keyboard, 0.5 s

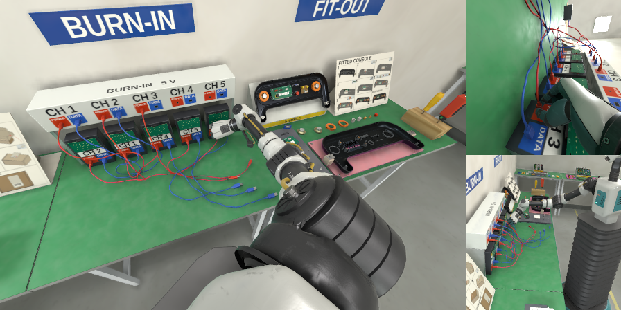R -76 640 679, -35 69 63, -88 -1 -48, 0, tips 17 37 123, 17 57 126, 6 45 63, -10 43 56, -22 41 51. Base. Head -49 49. Camera 688, 1 76 65, 100 -2 0

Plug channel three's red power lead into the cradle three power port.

> a1 w1 thumb 0 -1 1
